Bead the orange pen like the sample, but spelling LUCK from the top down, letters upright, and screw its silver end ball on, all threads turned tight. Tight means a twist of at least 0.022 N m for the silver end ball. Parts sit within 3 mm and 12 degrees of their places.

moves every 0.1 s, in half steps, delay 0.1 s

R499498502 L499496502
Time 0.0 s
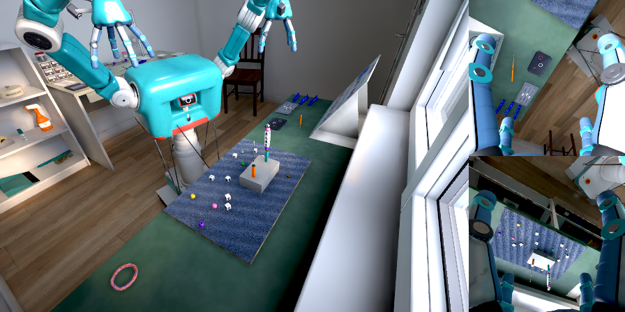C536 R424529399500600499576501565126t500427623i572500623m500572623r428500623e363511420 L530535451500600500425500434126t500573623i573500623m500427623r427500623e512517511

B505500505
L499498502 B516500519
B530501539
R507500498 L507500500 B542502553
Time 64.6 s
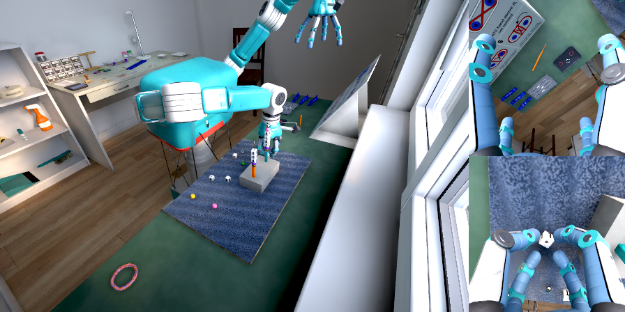C536 R524620412500600500409500458024t500481624i519500623m500519623r481500623e463552375 L567535460500600500444500417126t500573623i573500623m500427623r427500623e534518513

R499510502t500506500i495500500m500495500r505500500
Rt500505500i494500500m500495500r505500500
R499500502t500505500i495500500m500495500r505500500
Ri494500500m500497500r505500500
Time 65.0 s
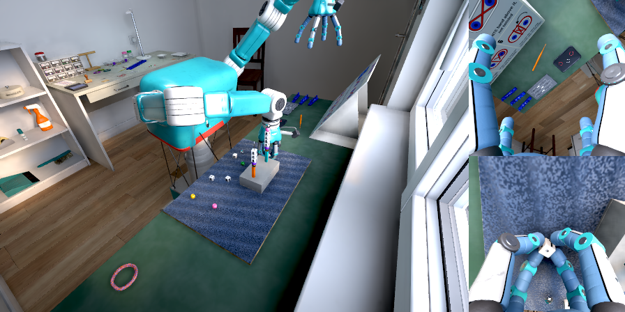C536 R524623412500600500409500458013t500488623i514500623m500514623r486500623e463553375 L567535460500600500444500417126t500573623i573500623m500427623r427500623e534517513

Rt500500499i496500500m500499500r501500500
Rt500504498i494500497m500493497r506500497
Rt500508496i490500494m500488494r511500494
Rt500509495i488500492m500486492r513500492
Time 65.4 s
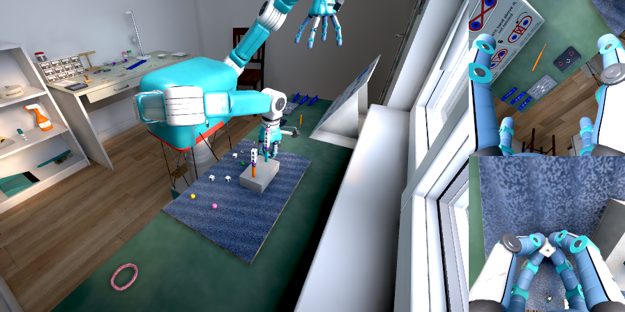C536 R524623412500600500409500458011t500489623i511500624m500513624r487500624e463553375 L567535460500600500444500417126t500573623i573500623m500427623r427500623e534518513

Ri489500493m500487493r512500493
R498498503
R496486502t500508496i489500494
R493470502500498500500m500488494
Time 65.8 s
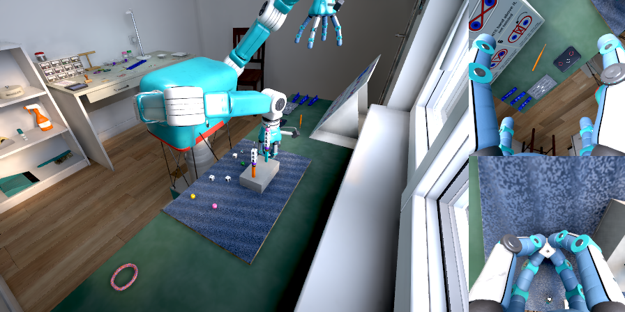C536 R524623412500600500409500458009t500490623i511500623m500512623r488500623e463553375 L567535460500600500444500417126t500573623i573500623m500427623r427500623e534518513

R486448505500490500500
R478432506500484500500e478464499
R472416504500480500500e471458499
R469406502500478500500e465458497
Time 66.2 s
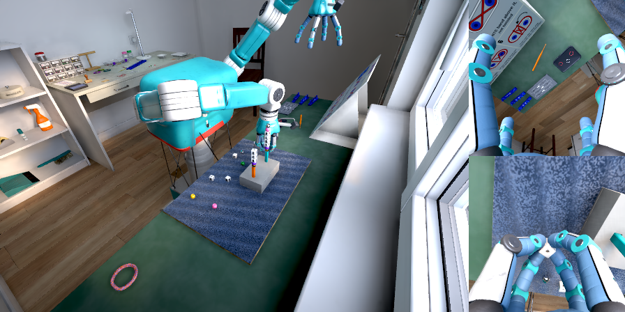C536 R521613413500600500412500452009t500490623i511500623m500512623r488500623e460548375 L567535460500600500444500417126t500573623i573500623m500427623r427500623e534517513

R466406495500480500500e464464496
R466406485500480500500e459464495
R467408474500478500500
R468412462500478500500
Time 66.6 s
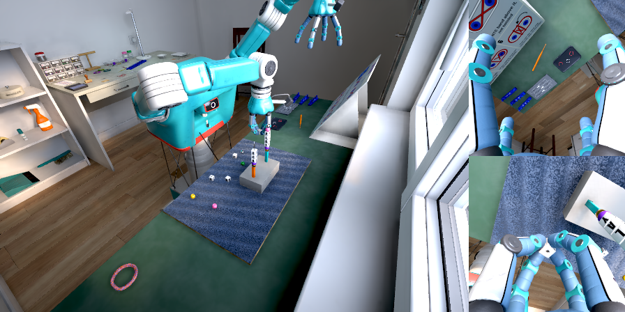C536 R514593412500600500421500439009t500490623i511500623m500512623r488500623e452539374 L567535460500600500444500417126t500573623i573500623m500427623r427500623e534517513

R473424445500480500500
R475436432500480500500
R480452419500480500500
R486468411500478500500
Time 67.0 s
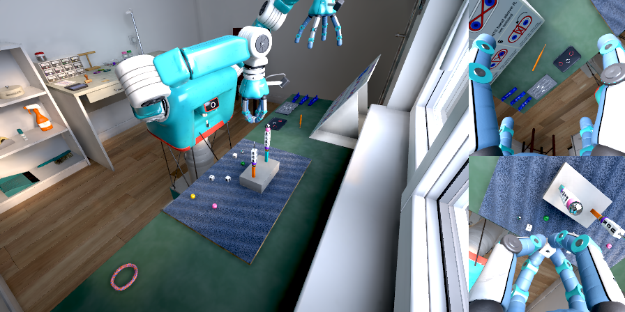C536 R508575398501600500433501425009t500490623i511500623m500512623r488500623e440536370 L567535460500600500444500417126t500573623i573500623m500427623r427500623e534517513

R492486412499478502500
R494498421499480502500
R497504440500480500500e487508491
R500504460498480499500
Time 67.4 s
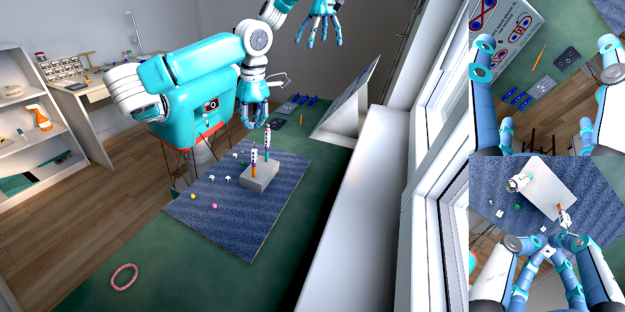C536 R506573381500600500444500417009t500490623i511500623m500512623r488500623e437539367 L567535460500600500444500417126t500573623i573500623m500427623r427500623e534517513

R500500480498488499500
hold
hold
hold
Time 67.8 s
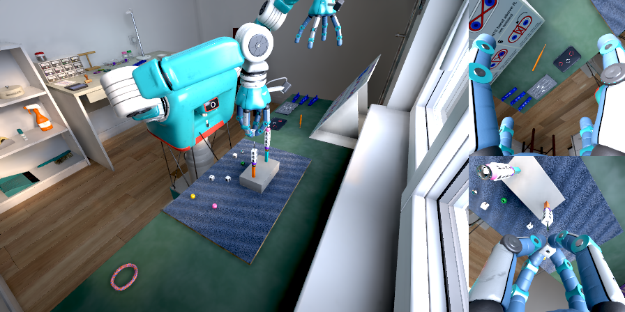C536 R506574375500600500452500412009t500490623i511500623m500512623r488500623e436540366 L567535460500600500444500417126t500573623i573500623m500427623r427500623e534517513

hold
R503512502500496500500
R508524503500494500500
R506522502500496500500
R502514501
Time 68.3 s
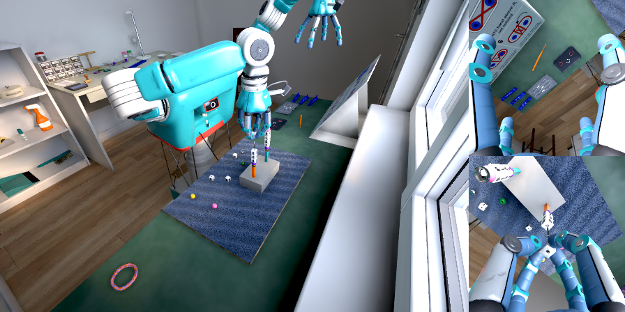C536 R507577375500600500454500411009t500490623i511500623m500512623r488500623e437541366 L567535460500600500444500417126t500573623i573500623m500427623r427500623e534517513

R497512500
R497512500
R499512502
R499510502
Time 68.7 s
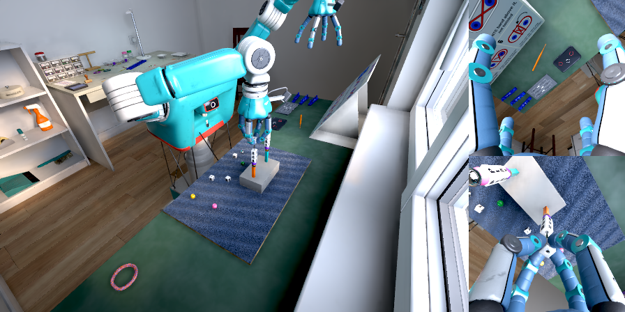C536 R507580375500600500455500411009t500490623i511500623m500512623r488500623e437542365 L567535460500600500444500417126t500573623i573500623m500427623r427500623e534517513

R499516502
R498522503
R498518503
R498510503
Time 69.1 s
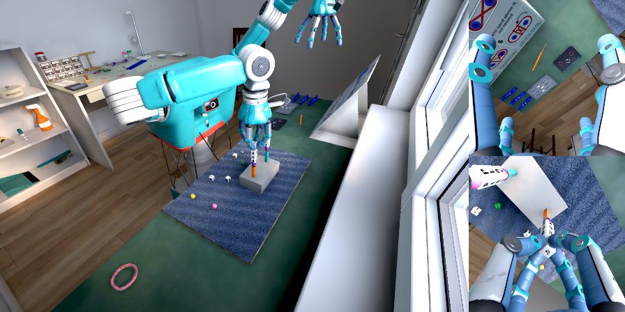C536 R507585375500600500455500411009t500490623i511500623m500512623r488500623e436544364 L567535460500600500444500417126t500573623i573500623m500427623r427500623e534517513

hold
hold
Ri490499495m499487493
hold
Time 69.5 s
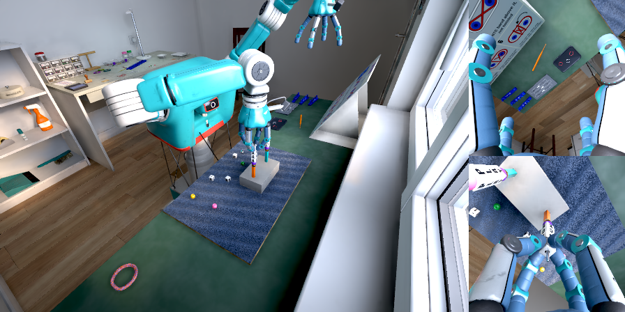C536 R507586376500600500455500411009t500490623i511500623m500512623r488500623e436545363 L567535460500600500444500417126t500573623i573500623m500427623r427500623e534517513

Rt500506497i492500496m499490495r509500496
Rt500502499i497500499m500497499r503500499
R500498500t500499500i501500500m500501500r499500500
Rt500498500i502500500m500502500r498500500
Rt500497500i503500500m500503500r497500500
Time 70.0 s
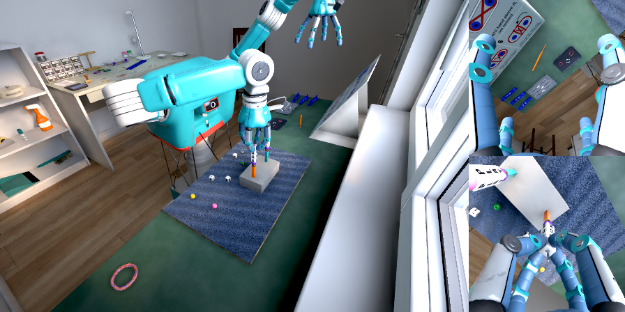C536 R507586376500600500455500411011t500489623i512500623m500513624r487500623e436545364 L567535460500600500444500417126t500573623i573500623m500427623r427500623e534517513

Rt500496500i504500500m500504500r496500500
Rt500494500i506500500m500505500r495500500
hold
Rm500502500
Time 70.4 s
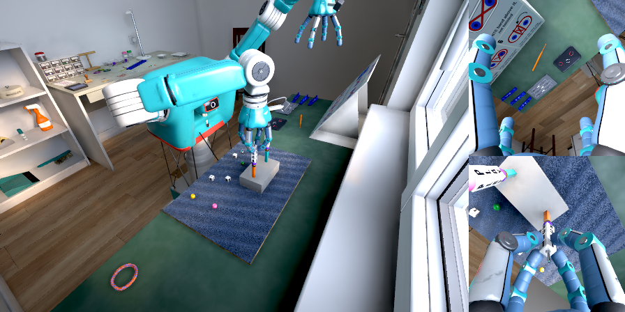C536 R507587376500600500455500411022t500483623i517500623m500518623r483500623e436545364 L567535460500600500444500417126t500573623i573500623m500427623r427500623e534517513

hold
Rt500499500
hold
R497496500
R497490500
R499478502
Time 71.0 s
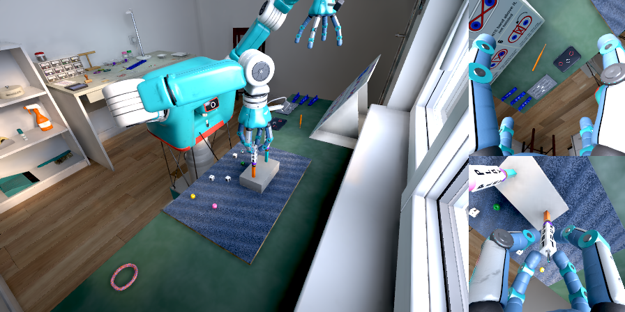C536 R507587375500600500455500411025t500481623i519500623m500519623r481500623e436545363 L567535460500600500444500417126t500573623i573500623m500427623r427500623e534517513

R499460502500498500500
R494446498500496500500
R473452483500494500500
R449468465
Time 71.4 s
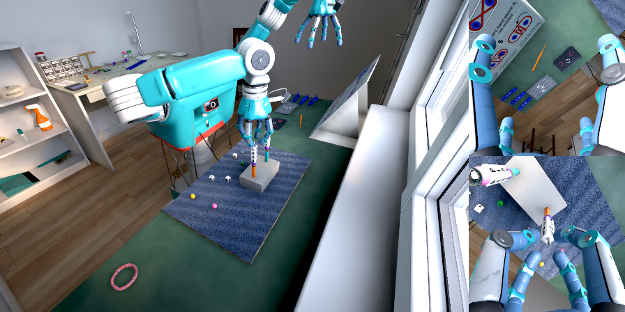C536 R506578375500600500457500410025t500481623i519500623m500519623r481500623e435542365 L567535460500600500444500417126t500573623i573500623m500427623r427500623e534517513

R434506454500496500500
R431542452500494500500e425520477
R436562455500494500500
R441570459500496500500
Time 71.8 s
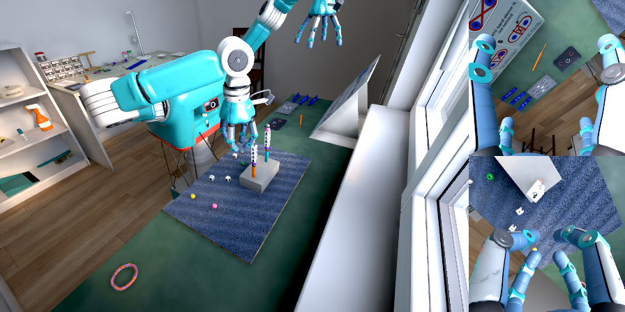C536 R494580366500600500460500409025t500481623i519500623m500519623r481500623e424544361 L567535460500600500444500417126t500573623i573500623m500427623r427500623e534517513

R447578461500496500500
R453582466500496500500
R460578473500496500500
R467572478500494500500
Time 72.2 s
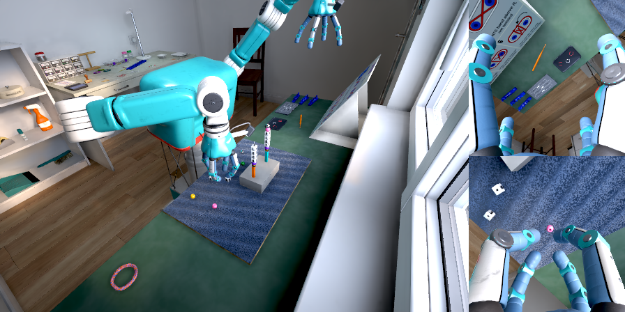C536 R483598357500600500463500407025t500481623i519500623m500519623r481500623e410551358 L567535460500600500444500417126t500573623i573500623m500427623r427500623e534517513

R475556484
R485538489500496500500
R494516495
R496502499
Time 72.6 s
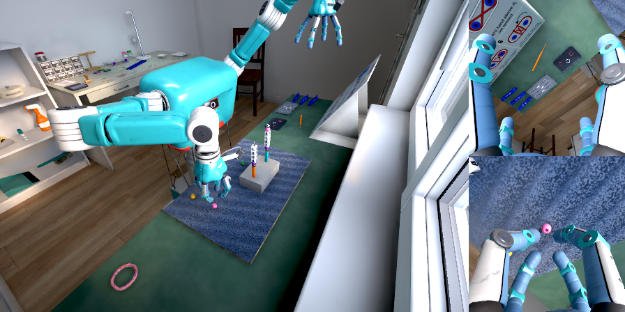C536 R477611353500600500466500406025t500481623i519500623m500519623r481500623e404555357 L567535460500600500444500417126t500573623i573500623m500427623r427500623e534517513

hold
hold
R498520503
R496542505
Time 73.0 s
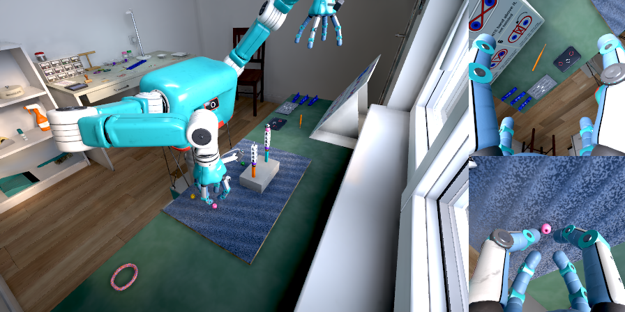C536 R477612353500600500467500406025t500481623i519500623m500519623r481500623e404555357 L567535460500600500444500417126t500573623i573500623m500427623r427500623e534517513

R496546502e501506498
R497538500t500504500i496500500m500495500r505500500
R500522500t500505500i495500500m500494500
R499512502t500505500i495500500m500494500r506500500
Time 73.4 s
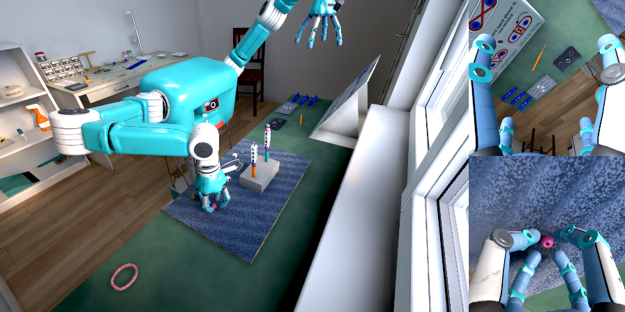C536 R476621354500600500467500406024t500481623i519500623m500518624r481500623e404557357 L567535460500600500444500417126t500573623i573500623m500427623r427500623e534517513

Rt500505500i495500500m500494500r506500500
Rt500505500i495500500m500494500r506500500
Rt500505500i494500500m500494500r506500500
Rt500502499i497500499m500497499r503500499
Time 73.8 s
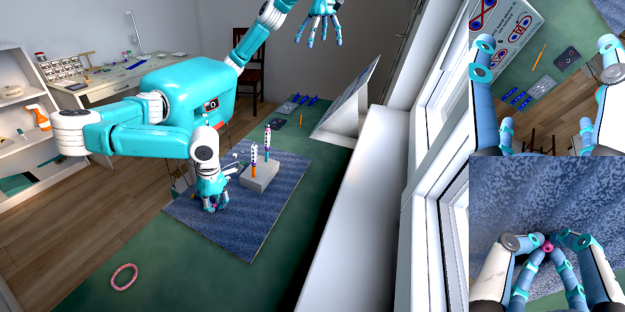C536 R476622354500600500467500406012t500487624i513500624m500512624r488500624e404557356 L567535460500600500444500417126t500573623i573500623m500427623r427500623e534517513

Rt500505497i493500496m500492495r508500495
R500504500500500500500t500508495i488500493m500487492r513500492
Ri488500493
hold
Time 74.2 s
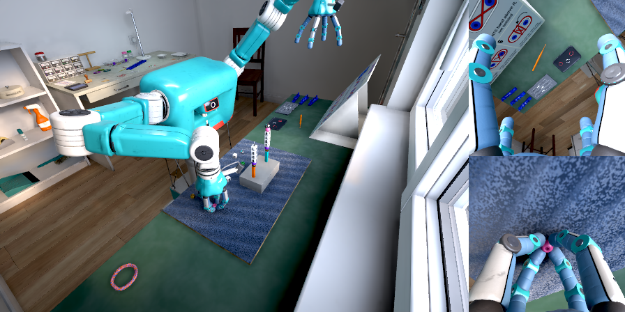C536 R476623353500600500467500406009t500488623i512500623m500511623r489500623e404558356 L567535460500600500444500417126t500573623i573500623m500427623r427500623e534517513

R499498502
R499486502
R500472503500498500500
R507452508500486500500
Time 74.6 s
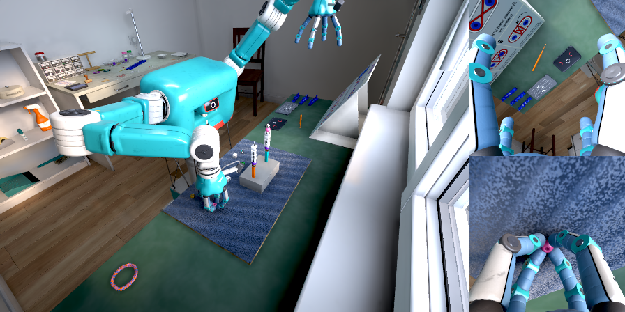C536 R477620354500600500467500406009t500489623i512500623m500511623r489500623e404557357 L567535460500600500444500417126t500573623i573500623m500427623r427500623e534517513

R517438515500474500500
R529428521500470500500
R535420526500470500500
R537418527500468500500
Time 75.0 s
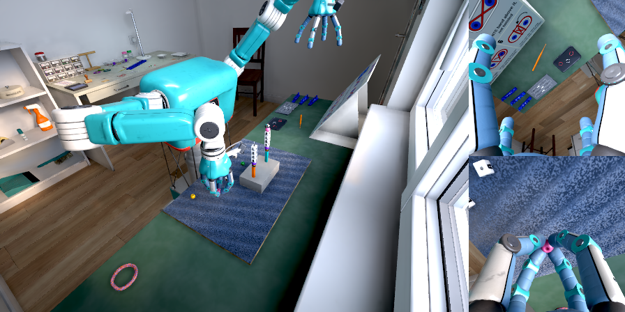C536 R481608357500600500485500401009t500489623i512500623m500511623r489500623e407555357 L567535460500600500444500417126t500573623i573500623m500427623r427500623e534517513

R538418530500468500500e544472508
R541420532500470500500e549470511
R544424532500470500500e555472513
R547428534500468500500
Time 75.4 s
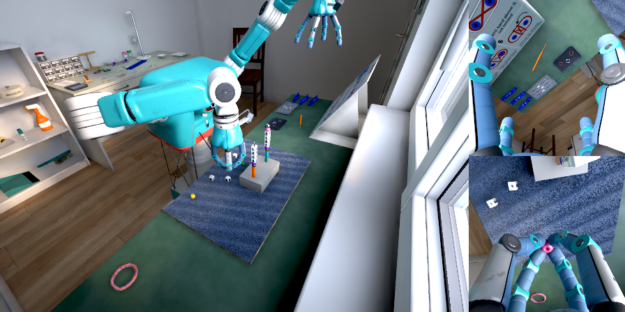C536 R491590364500600500508500400009t500489623i512500623m500511623r489500623e417549358 L567535460500600500444500417126t500573623i573500623m500427623r427500623e534517513

R550430537498468499500
R550440537498470499500
R547450534500470500500
R539468528500470500500
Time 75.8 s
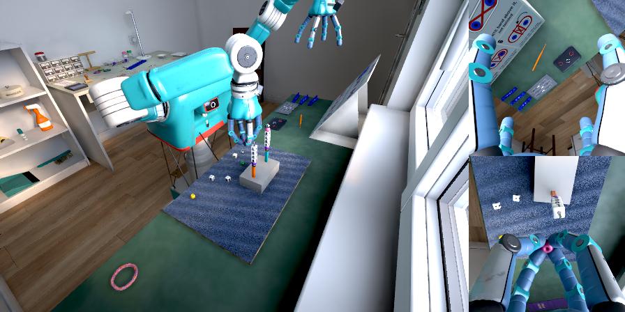C536 R502577371500600500532500405009t500489623i512500623m500511623r489500623e431544362 L567535460500600500444500417126t500573623i573500623m500427623r427500623e534517513

R529484521500472500500
R513492512500482500500
hold
hold
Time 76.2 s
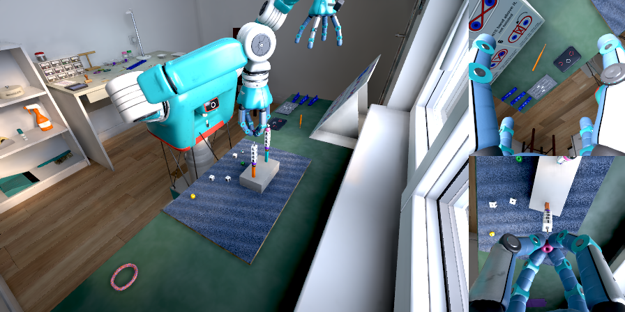C536 R507574375499600500547500412009t500489623i512500623m500511623r489500623e438542365 L567535460500600500444500417126t500573623i573500623m500427623r427500623e534517513

hold
R500512500
R500526500
R498524499
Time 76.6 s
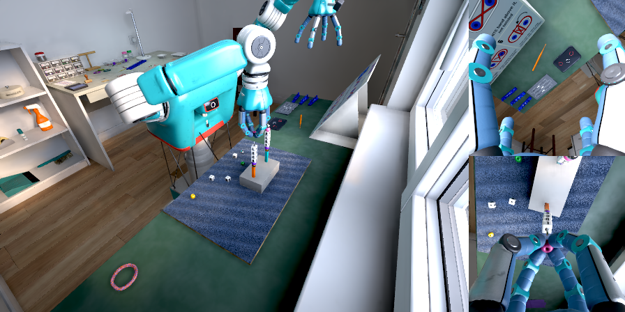C536 R507577375500600500547500412009t500489623i512500623m500511623r489500623e438544365 L567535460500600500444500417126t500573623i573500623m500427623r427500623e534517513

R497516500
R499512502
R500510500
R499510502
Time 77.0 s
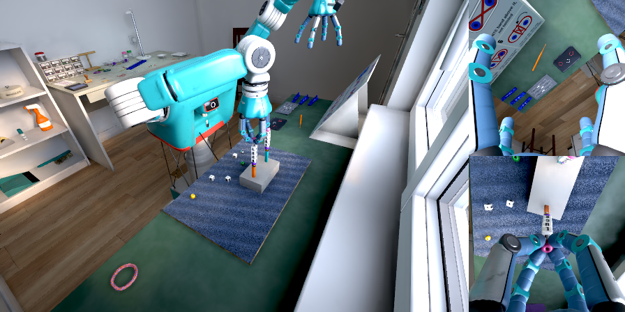C536 R507580375500600500547500412009t500489623i512500623m500511623r489500623e438545364 L567535460500600500444500417126t500573623i573500623m500427623r427500623e534517513

R499510502
R497508500
R497506500
hold
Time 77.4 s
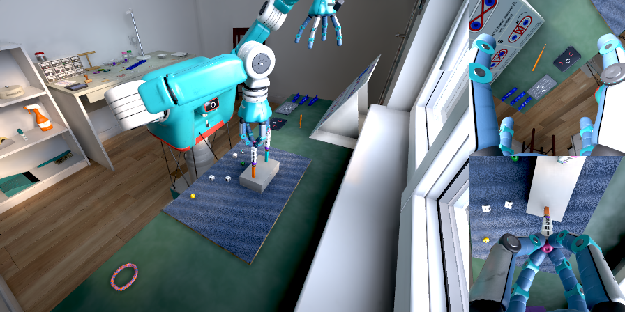C536 R507583375500600500547500412009t500489623i512500623m500511623r489500623e437546363 L567535460500600500444500417126t500573623i573500623m500427623r427500623e534517513

R499498502
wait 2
Rt500504498i494500497m500494497r506500497
Rt500501500i499500500m500499500r501500500
Rt500498500i501500500m500501500r499500500
Rt500497500i503500500m500503500r497500500
Rt500496499i504500499m500504499r496500499
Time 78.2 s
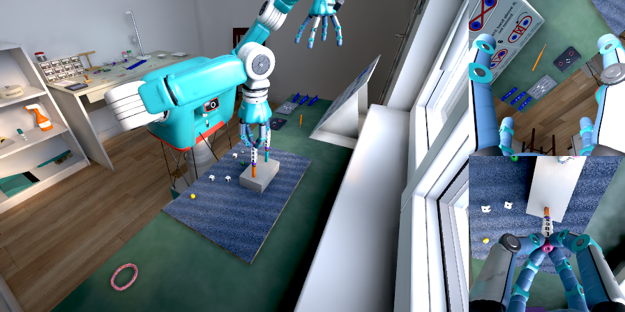C536 R507583375500600500547500412012t500487624i513500624m500513624r488500624e437546363 L567535460500600500444500417126t500573623i573500623m500427623r427500623e534517513

Rt500494500i506500500m500507500r493500500
Rt500496500i505500500m500505500r494500500
Rr496500500
hold
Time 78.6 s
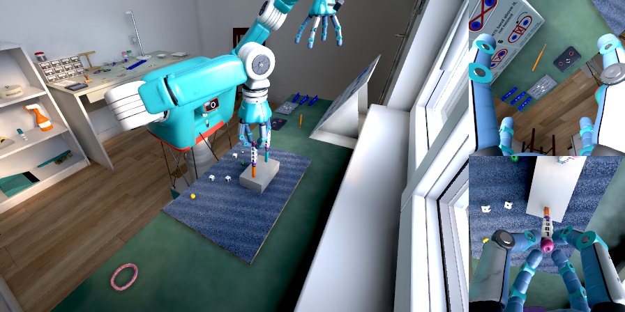C536 R507583375500600500547500412023t500481623i518500623m500518623r482500623e437546363 L567535460500600500444500417126t500573623i573500623m500427623r427500623e534517513

Rm500501500
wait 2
R499492502
R499486502
R498472503498492499500e500484507
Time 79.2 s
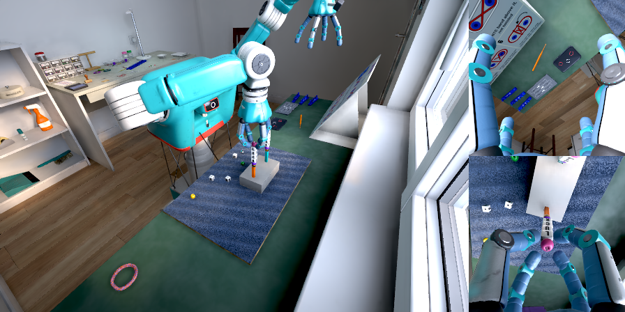C536 R507582375500600500547500412025t500481623i519500623m500519623r481500623e437546363 L567535460500600500444500417126t500573623i573500623m500427623r427500623e534517513

R497452508500480497500
R492456531500470500500
R486484569500468500500
R483516591500468500500
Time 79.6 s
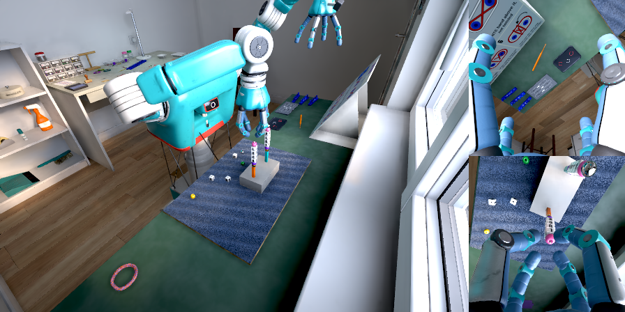C536 R506575382500600500563500423025t500481623i519500623m500519623r481500623e438542365 L567535460500600500444500417126t500573623i573500623m500427623r427500623e534517513

R483538594500468500500
R485556585499468502500
R485566581500468500500e517514500
R486572574500468500500
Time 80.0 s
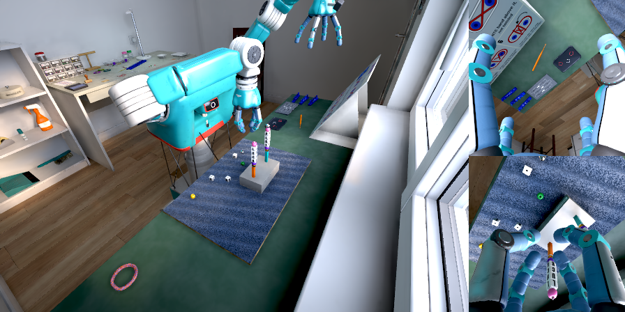C536 R503587402500600499580499440025t500481623i519500623m500519623r481500623e441545365 L567535460500600500444500417126t500573623i573500623m500427623r427500623e534517513

R486578569502468501500
R488578563502468501500
R491574553500468500500
R492564541500468500500
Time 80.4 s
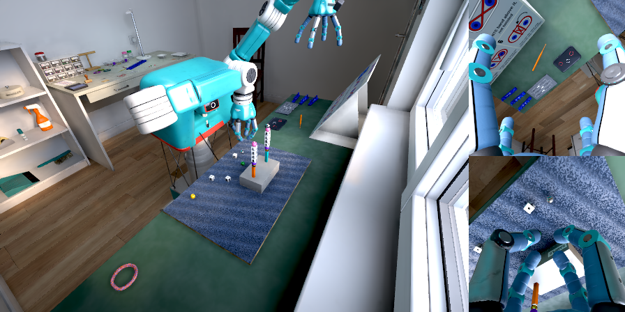C536 R500602414500600500591500459025t500481623i519500623m500519623r481500623e446549365 L567535460500600500444500417126t500573623i573500623m500427623r427500623e534517513

R494546528500468500500e519520501
R497526515500474500500
R497510508
hold
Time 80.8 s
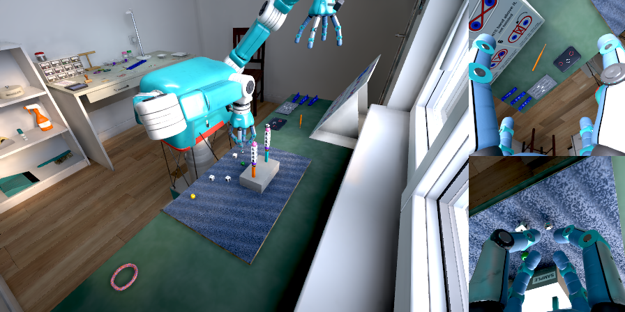C536 R499612420500600500598500479025t500481623i519500623m500519623r481500623e451555366 L567535460500600500444500417126t500573623i573500623m500427623r427500623e534517513

hold
hold
R499518504
R500540507
R499546504
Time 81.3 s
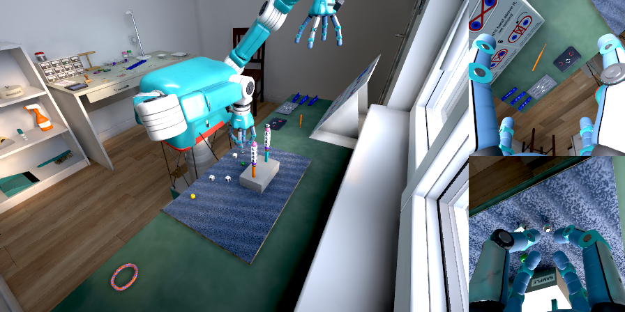C536 R499614420500600500598500479025t500481623i519500623m500519623r481500623e451556366 L567535460500600500444500417126t500573623i573500623m500427623r427500623e534517513

R499538502t500504500i496500500m500495500r504500500
R499524502501500498500t500505500i495500500r505500500
R499512502t500505500i495500500m500494500r505500500
Rt500505500i494500500m500494500r505500500
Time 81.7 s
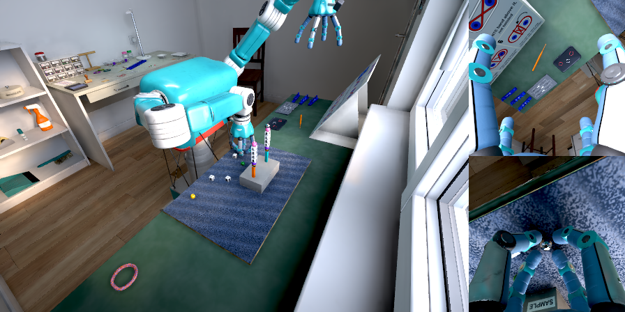C536 R499622421500600500598500479019t500484623i517500623m500516624r483500623e453561365 L567535460500600500444500417126t500573623i573500623m500427623r427500623e534517513

Rt500505500i495500500m500495500r505500500
Rt500505500i495500500m500494500r505500500
Rt500500499i494500500m500499500r506500500
Rt500502499i497500499m500497499r503500499
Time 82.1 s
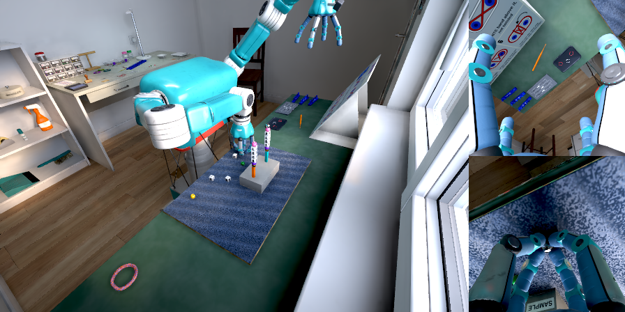C536 R500622421501600500598499479010t500489624i512500624m500512624r487500624e453561365 L567535460500600500444500417126t500573623i573500623m500427623r427500623e534517513

Rt500506497i493500496m500492496r508500496
Rt500510496i488500493m500487493r512500493
Rt500509495i488500492m500486492r513500492
R497500500i488500493m500487493r512500493
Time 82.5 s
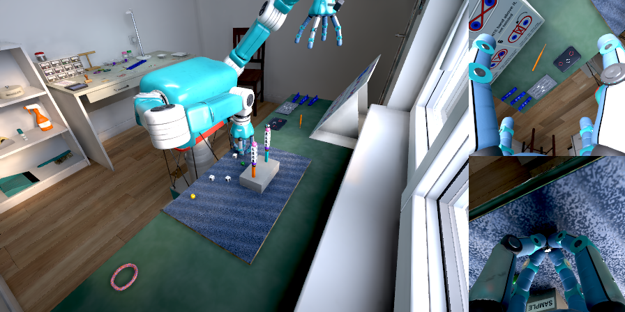C536 R500622421501600500598499479008t500490623i510500623m500511624r489500623e453561365 L567535460500600500444500417126t500573623i573500623m500427623r427500623e534517513

R497486500
R498468499t500508496
R499444494500496500500
R498428489500494500500e482462501
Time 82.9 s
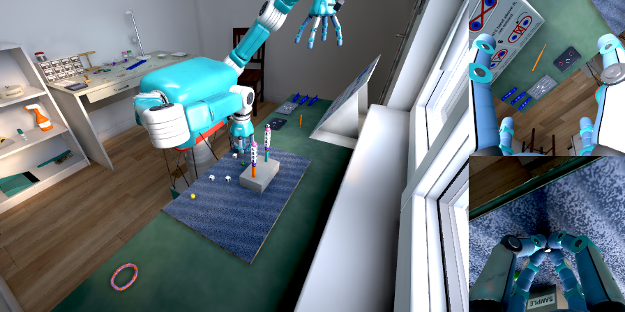C536 R500620421500600500598500479008t500490623i510500623m500511623r489500623e452559365 L567535460500600500444500417126t500573623i573500623m500427623r427500623e534517513

R503414475500494500500e474456501
R506408462500492500500
R506412448500492500500
R510416435500492500500
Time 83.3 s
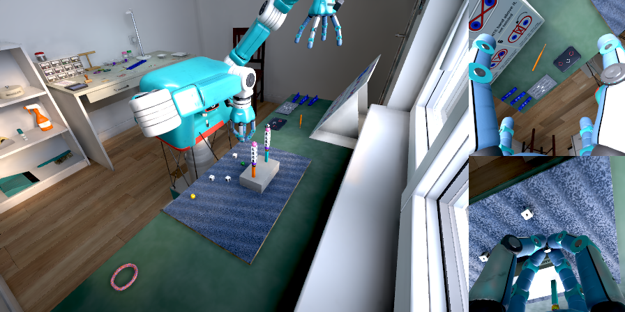C536 R501600414500600500599500485008t500490623i510500623m500511623r489500623e445550365 L567535460500600500444500417126t500573623i573500623m500427623r427500623e534517513

R510424428500494500500
R512432422499494502500
R513440418498492499500
R514444413498492499500e487488501
